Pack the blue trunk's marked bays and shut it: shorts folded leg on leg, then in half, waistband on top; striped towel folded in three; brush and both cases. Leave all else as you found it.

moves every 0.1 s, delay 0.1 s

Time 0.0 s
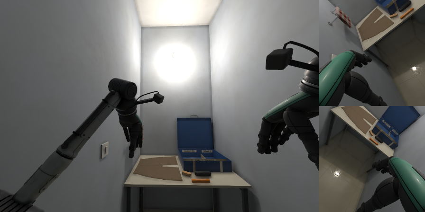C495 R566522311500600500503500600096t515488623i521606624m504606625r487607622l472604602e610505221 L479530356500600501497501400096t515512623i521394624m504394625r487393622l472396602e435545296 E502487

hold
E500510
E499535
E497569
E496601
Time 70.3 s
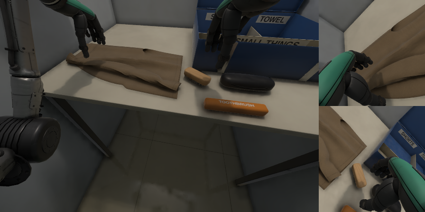C549 R532534321500600500504500600076t515502625i521593625m504592625r488592622l473591608e607501255 L446541351493600501484500401087t515504624i521402626m504402626r488401622l472403606e429557276 E500522

R468512511500503500500l500505498 L497507501500499498500
R468511511500503501500l500503499 L497507502
R468511510501503501500 L498507502500499499500
R468511510501503500500 L498507502500499498500
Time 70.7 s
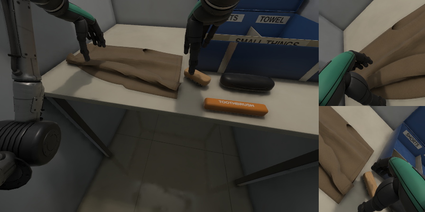C549 R519539326500600500509500600089t515495624i521599625m504599625r488598622l472598606e596499264 L445544352495600501485500401088t515505624i521402626m504401626r488401622l472401605e429559275 E500522

R468511511500503500500 L497507502500499498500
R468511511500503500500e468496515 L497507502
R468512511500503500500 L497507502500499499500
R468511510501503500500 L498506501500499498500
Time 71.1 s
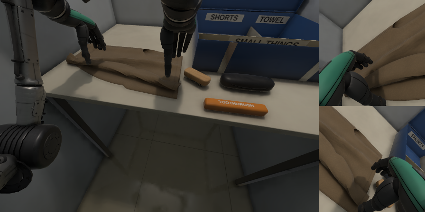C549 R505544330500600500513500599089t515495624i521599625m504599625r488598622l473598606e583498272 L444547353497600501487501401088t515505624i521402626m504401626r488401622l472401605e428561274 E500522

R468512510501503500500 L498507502
R470511510501503501500 L498507502500499499500
R481511507500502501500 L498508501
R493512502 L499509500
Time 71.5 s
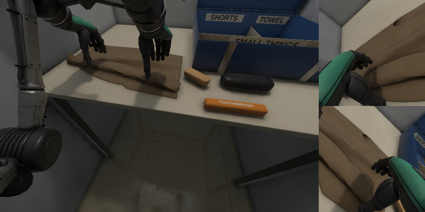C549 R493549335500600500517500599089t515495624i521599625m504599625r488599622l473598606e569499277 L443550354500600501488501401088t515505624i521402626m504401626r488401622l472401605e428563273 E500522

R500512499 L500509499
R501512499 L501509499
R501512500 L500510500
R500513500 L500510500
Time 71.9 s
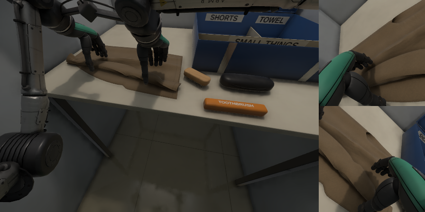C549 R492554335500600500517500598089t515495624i521599625m504599625r488599622l473598606e568502278 L443555354500600501488501401088t515505624i521402626m504401626r488401622l472401605e428565271 E500522

R500512500 L500509500
R500511499 L500509499
R500507499 L500506499
hold
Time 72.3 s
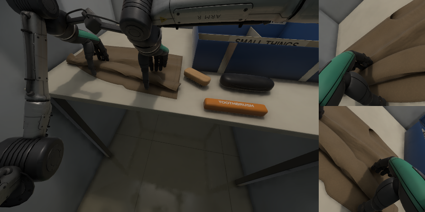C549 R492559335500600500517500599089t515495624i521599625m504599625r488598622l473598606e568504279 L443559354500600501488501401088t515505624i521402626m504401626r488401622l472401605e428568270 E500522

L500499500
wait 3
R499499495 L499499495
R499499490 L498499490
R498499487 L498500487
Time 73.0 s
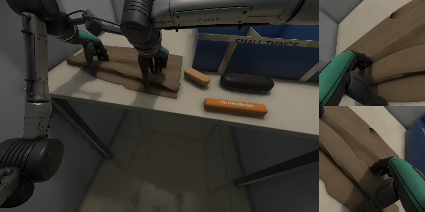C549 R492559334500600500517500598089t515495624i521599625m504599625r488599622l473598606e568504279 L443559353500600501488501401088t515505624i521402626m504401626r488401622l472401605e428568269 E500522

R498500487 L498500487
R498500487 L498500488
R498499488 L498500488
R498499487 L498499487
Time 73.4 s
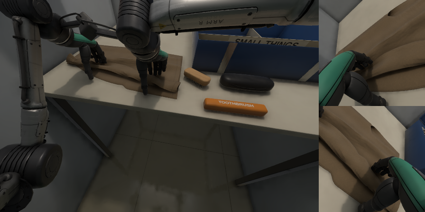C549 R491560329500600500517500598089t515495624i521599625m504599625r488599622l473598606e569503279 L442559348500600501489501401088t515505624i521402626m504401626r488401622l472401605e426571267 E500522

R498499487 L498499487
R498499487 L498499488
R498499488 L497500488
R498500488 L497500488
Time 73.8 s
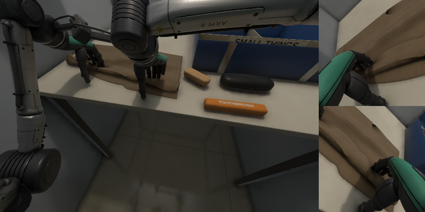C549 R490559324500600500517500598089t515495624i521599625m504599625r488599622l473598606e569502278 L441559343500600501489501401088t515505624i521402626m504401626r488401622l472401605e425573265 E500522

R498500488 L498499488
R498500487 L498499488
R498500487i500499500 L498500487
R498500487 L498500487
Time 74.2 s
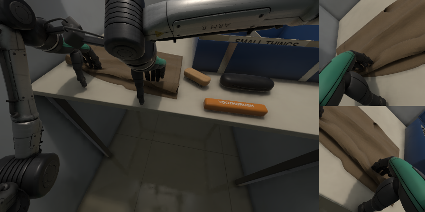C549 R489559319500600500517500598089t515495624i521600625m504599625r488599622l473598606e569502278 L440559338500600501489501401088t515505624i521402626m504401626r488401622l472401605e424576262 E500522

R498500488 L498500488
R497499488 L498499488
R497499487 L498499488
R498500487 L498500488e492502495
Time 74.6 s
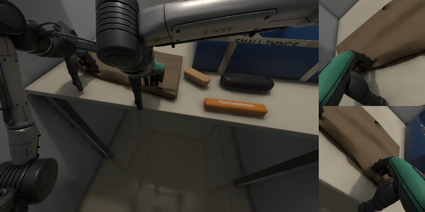C549 R488559314500600500517500598088t515495624i521598625m504599625r488599622l473598606e569501278 L439559333500600501489501401088t515505624i521402626m504401625r488401622l472401605e423578260 E500522

R498500487e498495498 L498500488e488501494
R498500488 L498499488e488501494
R498499487 L497499487e489501494
R498500487 L498500487499501500500e490501493
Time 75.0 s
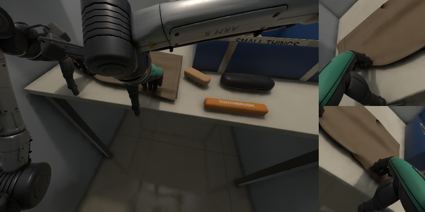C549 R488559309500600500517500598088t515495624i521598625m504599625r488599622l473598606e568499277 L438558328500600501489501401088t515505624i521402626m504401625r488401622l472401605e419578257 E500522

R498500488 L498500489e490500493
R499499493 L499499493
hold
R500500500
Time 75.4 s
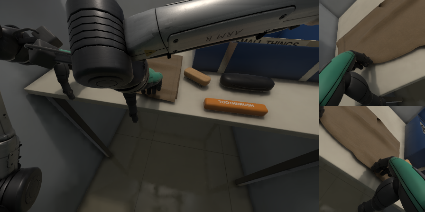C549 R487559304500600500517500598088t515495624i521598625m504599625r488599622l473598606e568498277 L437559324500600500488500401088t515505624i521402626m504401625r488401622l472401605e416579255 E500522

hold
hold
hold
R502493498500498500500t500505500i500495500m500495500r500495500l500497501 L499493498501501502500t500495500i500504500m500505500r500505500l500501500e493495502
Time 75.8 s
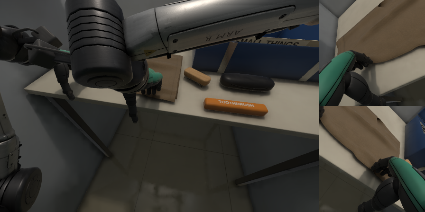C549 R487559304500600500517500598088t515495624i521598625m504599625r488599622l473598606e568498277 L437559324500600500488500401088t515505624i521402626m504401625r488401622l472401605e416579255 E500522

R504487497500496500500 L499488497501503503500l500504502e487489504
R505483496500495500500t500503500i500498500m500499500r500494500l500497501 L499484497501504503500i500503500m500504500e484485505
R507484497500495500500t500511501i500494501m500497500r500494500l499498501 L499485499500504503500t500496501m500501500r500505500l500506503e483482505
R515486501500492500500t500501500i500499500m500499500r500501500l499504499 L501487509500506503500t500492501i500503500m500502500r500505500e484479507
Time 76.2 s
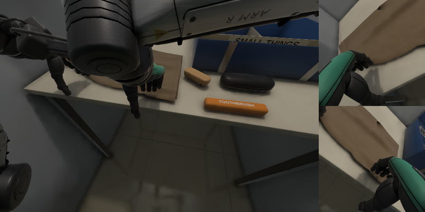C549 R488554303500600500512500599079t515500625i521594625m504595625r488592622l473591609e570497276 L437554323496600501484501401079t515500624i521406626m504406625r488406622l472404607e411575256 E500522

R525488506500489500500 L503490520499510503500t500501500i500501500m500501500r500499500l500499500e487477511
R531488508500488500500 L504491525499512503500e489475513
R532489508500488500500i500501500 L503491526499512503500e491475512
R531488508500488500500t500499500 L503490527500512502500e494475512
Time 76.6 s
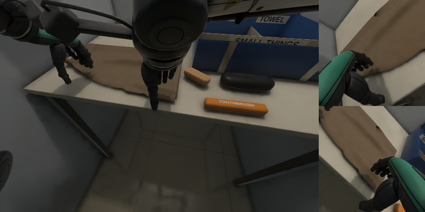C549 R499549305500600500497500600077t515501625i521593625m504593625r488594622l473593608e583497271 L438550331491600501470498405077t515499625i521407626m504407625r488406622l472406608e406565260 E500522

R530488508500488500500 L503490527500512502500e497475513
R531489508500488500500 L503491526500512502500e502478514
R531489508500487500500 L503490526500512502500
R531488508500487500500 L504490527500512502500
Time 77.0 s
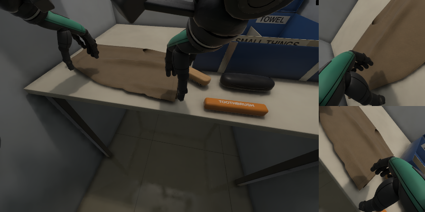C549 R511545309500600500479500598078t515501625i521593625m504594625r488594622l473593608e598501264 L439546342488599501454495411078t515500625i521407626m504407625r488406622l472406608e405555266 E500522

R531488508501488500500 L504491527500512503500
R531489508501488500500 L503491526500512503500
R529490508500488499500 L503491524500511503500
R518493505 L502494515
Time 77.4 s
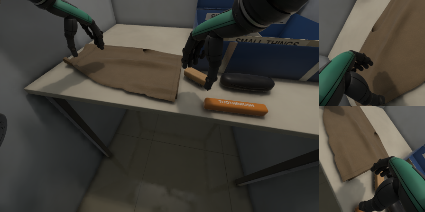C549 R524540312500600501462499592078t515501625i521593625m504594625r488594622l473593608e610507255 L440542353484599503440492421078t515500625i521407626m504407625r488406622l472406608e410547273 E500522

R507497501500497500500 L501497506501502500500
R500499499
hold
L500500499500500500500
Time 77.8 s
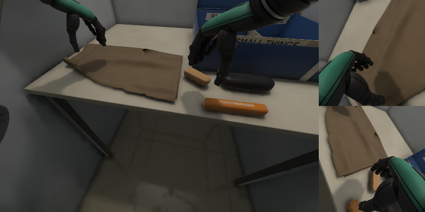C549 R528539313500600500457500590078t515501625i521593625m504594625r488594622l473593608e613509252 L441541356483599504437492423078t515500625i521407626m504407625r488406622l472406608e413543275 E500522

hold
R500500500
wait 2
R499496499 L500495499
R499487498501500500500e498501503 L500485499501500500500e504487498
R500477498e497500504 L500474498e507475494
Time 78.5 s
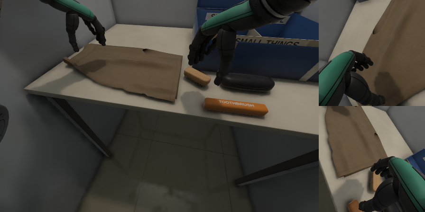C549 R527538313500600500457500590078t515501625i521593625m504594625r488594622l473593608e612509252 L441540356483599503437492423078t515500625i521407626m504407625r488406622l472406608e413543275 E500522

R501470497e495494502 L500467497e508466492
R500471498e493492502 L500471498e508467493
R500477501e494491501 L500478501e507471493
R500483502e495491499 L500484502e507475493
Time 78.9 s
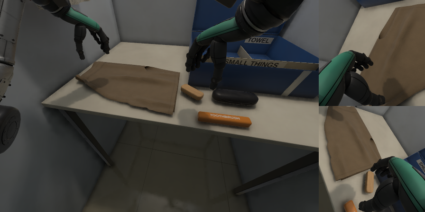C545 R527540319500600501457499590078t515501625i521593625m504594625r488594622l473593608e610522261 L441542362483598505437493423078t515500625i521407626m504407625r488406622l472406608e416545280 E500522

R500486502e495492498 L500487501e507477492
R500491501e495492496 L500492501500500500500e507479491
R500498501499500500500e496499498 L500500501499500500500e506489494
Re498504501
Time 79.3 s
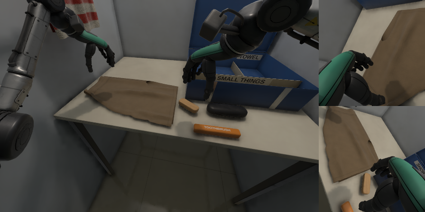C541 R527549326500600501457499590078t515501625i521593625m504594625r488594622l473593608e608531266 L441551369483598504437492423078t515500625i521407626m504407625r488406622l472406608e419548283 E500522

R500504501
L500499502
hold
B501501498
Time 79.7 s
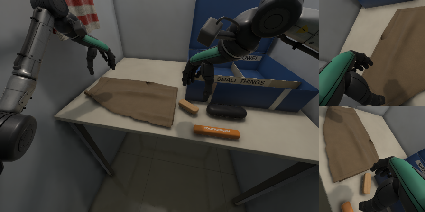C541 R527549326500600500457500590078t515501625i521593625m504594625r488594622l473593608e608532265 L441552369483599503437491423078t515500625i521407626m504407625r488406622l472406608e420548282 E500522

B505505489
L500500500 B513512473
B521519456
B527525444
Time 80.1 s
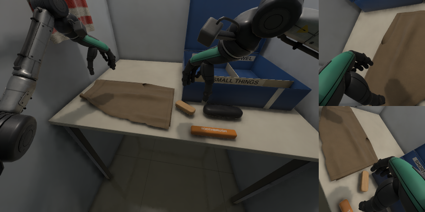C541 R527549326500600500457500590078t515501625i521593625m504594625r488594622l473593608e607532267 L441551369483598504437492423078t515500625i521407626m504407625r488406622l472406608e419548280 E500522

B531527438
B531528436
B529525440
B523521450
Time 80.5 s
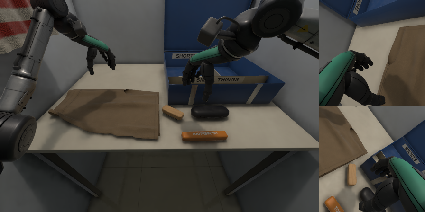C541 R527549326500600500457500590078t515501625i521593625m504594625r488594622l473593608e608532267 L441552369483599503437491423078t515500625i521407626m504407625r488406622l472406608e419548279 E500522

B517515465
B508508482
hold
hold
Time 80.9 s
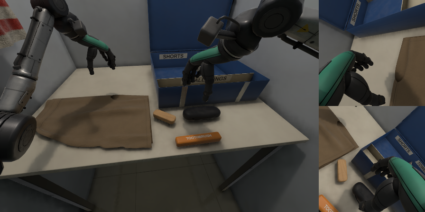C541 R527549326500600500457500590078t515501625i521593625m504594625r488594622l473593608e608532265 L441552369483599503437491423078t515500625i521407626m504407625r488406622l472406608e420547281 E500522

hold
hold
hold
hold
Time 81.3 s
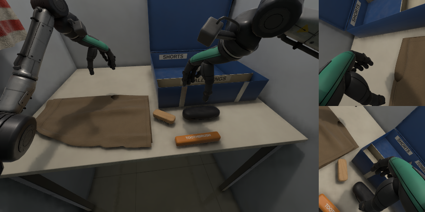C541 R527549326500600500457500590078t515501625i521593625m504594625r488594622l473593608e608532266 L441552369483598503437491423078t515500625i521407626m504407625r488406622l472406608e419548282 E500522

hold
L495506496499506499500m500501500r500501500l500502501
L490513493499512497500t500496500i500503500m500505500r500505500l500503501
L487517492498515496500
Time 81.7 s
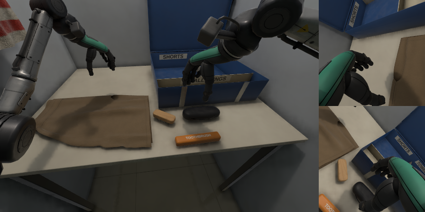C541 R527549326500600500457500590078t515501625i521593625m504594625r488594622l473593608e608532266 L439553368484599503432491427077t515500625i521407626m504407625r488407622l472408608e419548282 E500522

L487516492498515496500t500496500i500503500
L488516492498515496500i500500499
L488515492498515496500t500491500i500504500m500503500
L488516492498515497500t500499500i500499500m500501500
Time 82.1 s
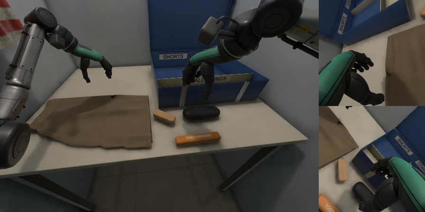C541 R527549326500600500457500590078t515501625i521593625m504594625r488594622l473593608e608532266 L435560365491600503418494443069t515495625i521410625m504412626r488411622l472409609e416551280 E500522

L488516492498514497500i500501500m500499500
L488516491498514496500
L488516492498515496500m500499500
L488516492498515496500
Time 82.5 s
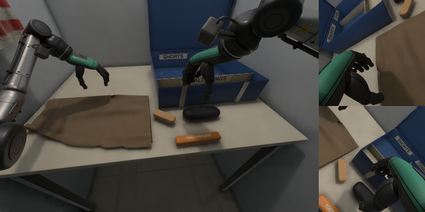C541 R527549326500600500457500590078t515501625i521593625m504594625r488594622l473593608e608532266 L430568361496600502407497462067t515494625i521412625m504412626r488411622l472409609e414552279 E500522

L489514493499513497500
L493509495499508498500
hold
L500499499500501500500
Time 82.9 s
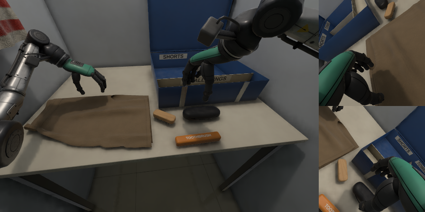C541 R527549326500600500457500590078t515501625i521593625m504594625r488594622l473593608e608532266 L426573359501600500403501477067t515494625i521412625m504412625r488411622l472409609e413550279 E500522

hold
L500500500
hold
hold
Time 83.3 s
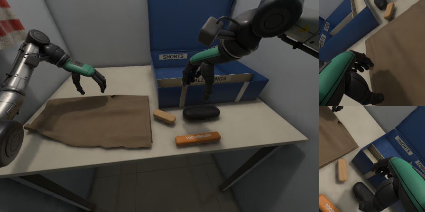C541 R527549326500600500457500590078t515501625i521593625m504594625r488594622l473593608e608532266 L426573359500600500403500478067t515494625i521412625m504412625r488411622l472409609e413550279 E500522

hold
R498500500499501501500
R496500500498503503500
R494500500497505505500
R493499500497506506500
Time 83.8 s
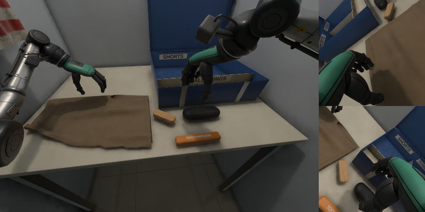C541 R526549326497600498460501592078t515501625i521593625m504594625r488594622l473593608e607532266 L426573359500600500403500477067t515494625i521412625m504412625r488411622l472409609e413550279 E500522

R491499500496508507500
R489499500495510508500e497497503
R487499500493511510500e496496504
R485498501492512511500e495497505
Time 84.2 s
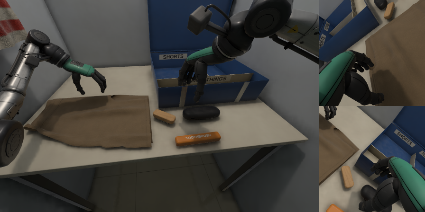C541 R522549326486599493471503596078t515501625i521593625m504594625r488594622l473593608e606532268 L426573359500600500403500477067t515494625i521412625m504412625r488411622l472409609e414550279 E500522

R484499501491514512500e494499506
R483497501491516513500e493499506
R482498501489518514500e493499506
R480497502488519515500e492498507
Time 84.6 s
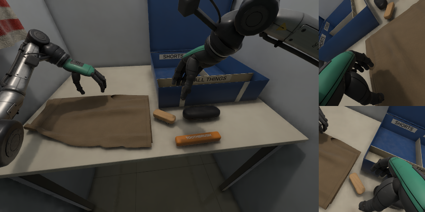C541 R514548326466593485491513599078t515501625i521593625m504594625r488594622l473593608e604531270 L426573359500600500403500477067t515494625i521412625m504412625r488411622l472409609e413550279 E500522

R479497503487520516500e491498507
R478497503485522516500e491499507
R478497503484523516500e490498508
R478498504483524516500e490498508
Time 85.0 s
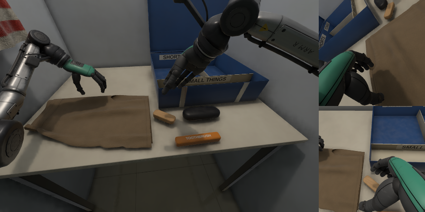C541 R504547327441579482515533593078t515501625i521593625m504594625r488594622l473593608e600531273 L426573359500600500403500477067t515494625i521412625m504412625r488411622l472409609e414550279 E500522

R478497505482526517500e489498508
R478496506481527517500e488497508 L500498500
R479498505480528516500e487497508
R479499506479529516500e487497508
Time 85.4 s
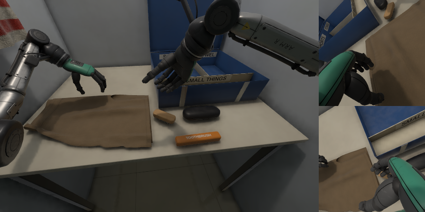C541 R494545330419558490535561571078t515501625i521593625m504594625r488594622l473593608e595529276 L426572359500600500403500477067t515494625i521412625m504412626r488411622l472409609e413550279 E500522

R479499506478530515500e486496508
R481501506476530515500e485497508
R481501505476531514500e486496507
R482503504475532513500e485496507
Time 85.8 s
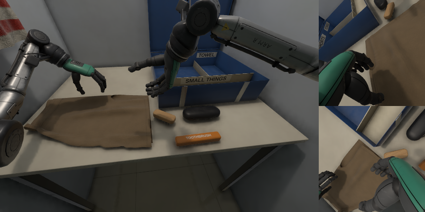C541 R485545333409539512541586529078t515501625i521593625m504594625r488594622l473593608e589528280 L426573359500600500403500477067t515494625i521412625m504412625r488411622l472409609e413550279 E500522

R483505503475532512500e485497507
R484505503474533512500e485496506
R485506501474533511500e485496506
R485506499474533510500e484497506
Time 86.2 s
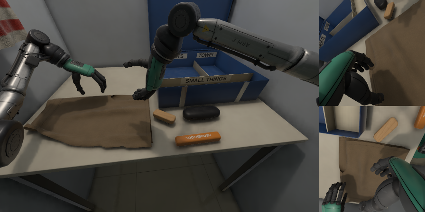C541 R478547336415534541527594478078t515501625i521593625m504594625r488594622l473593608e583527283 L426573359500600500403500477067t515494625i521412625m504412625r488411622l472409609e413550279 E500522

R485508497473532509500e484497505
R486509496473532509500e485495504
R487509494473532508500e485495504
R487509493474532506500e485497504
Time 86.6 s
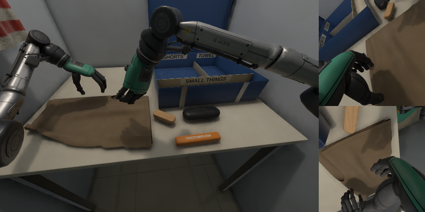C541 R473551336435544562495579439078t515501625i521593625m504594625r488594622l473593608e576525285 L426573359500600500403500477067t515494625i521412625m504412625r488411622l472409609e414550279 E500522

R487508492474531505500e484496504
R486508490475531505500e485496503
R486507489475530505500e486496502
R487506488476529504500
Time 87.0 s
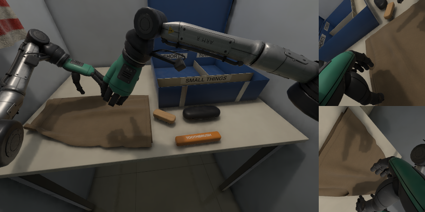C541 R468555332461564566459551425078t515501625i521593625m504594625r488594622l473593608e570523286 L426573359500600500403500477067t515494625i521412625m504412625r488411622l472409609e413550279 E500522

R487506487477528503500
R487506487478527503500
R486505488478525502500
R486503488479524502500
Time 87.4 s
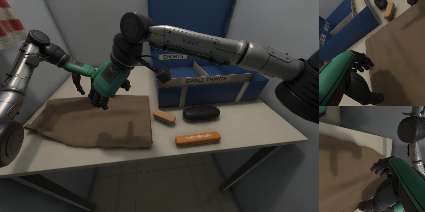C541 R463558327482583553428525435078t515501625i521593625m504594625r488594622l473593608e564522287 L426573359500600500403500477067t515494625i521412625m504412625r488411622l472409609e414550279 E500522

R487503488481523502500
R488502488482522501500
R489501489483520501500
R488501490485518501500
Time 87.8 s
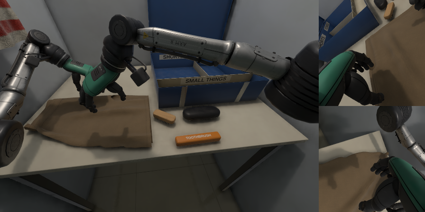C541 R458560321494595532410509458078t515501625i521593625m504594625r488594622l473593608e559521287 L426573359500600500403500477067t515494625i521412625m504412625r488411622l472409609e413550279 E500522

R489501491486517500500
R490500492487515500500
R491499493489513500500
R492499494491511501500
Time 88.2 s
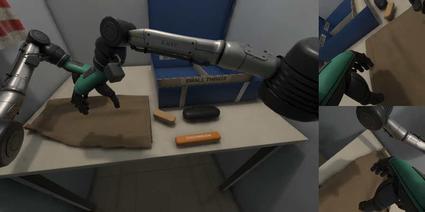C541 R454561317499599513402502479078t515501625i521593625m504594625r488594622l473593608e555520287 L426573359500600500403500477067t515494625i521412625m504412625r488411622l472409609e414550279 E500522

R493499495492510500500
R495500496494508500500
R496500497495506500500
R498500497497504500500
